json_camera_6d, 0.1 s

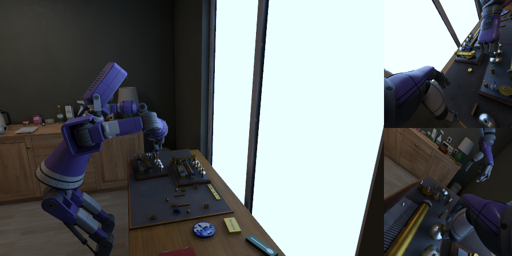R -247 188 1696, 0 96 29, -25 -28 93, 12, tips 16 28 124, 15 66 126, 6 44 73, -10 40 66. L -296 35 1918, 0 96 27, -97 -7 25, 70, tips 15 -4 124, 24 -89 125, 7 -89 125, -10 -40 66. Base. Camera 748, 0 -96 -27
{"right": {"position": [-0.247, 0.188, 1.696], "rotation": [-0.969, 0.071, -0.237, -0.248, -0.281, 0.927], "gripper": 0.012, "thumb": [0.016, 0.028, 0.124], "index": [0.015, 0.066, 0.126], "middle": [0.006, 0.044, 0.073], "ring": [-0.010, 0.040, 0.066]}, "left": {"position": [-0.296, 0.035, 1.918], "rotation": [-0.256, 0.258, -0.932, -0.967, -0.072, 0.246], "gripper": 0.070, "thumb": [0.015, -0.004, 0.124], "index": [0.024, -0.089, 0.125], "middle": [0.007, -0.089, 0.125], "ring": [-0.010, -0.040, 0.066]}, "base": [0.000, 0.000, 0.000]}

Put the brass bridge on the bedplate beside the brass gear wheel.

{"right": {"position": [-0.247, 0.174, 1.692], "rotation": [-0.969, 0.070, -0.237, -0.247, -0.280, 0.928], "gripper": 0.011, "thumb": [0.015, 0.028, 0.124], "index": [0.015, 0.066, 0.126], "middle": [0.006, 0.043, 0.074], "ring": [-0.010, 0.040, 0.065]}, "left": {"position": [-0.296, 0.035, 1.918], "rotation": [-0.256, 0.258, -0.932, -0.967, -0.072, 0.246], "gripper": 0.070, "thumb": [0.015, -0.004, 0.124], "index": [0.024, -0.089, 0.125], "middle": [0.007, -0.089, 0.125], "ring": [-0.010, -0.040, 0.065]}, "base": [0.000, 0.000, 0.000]}
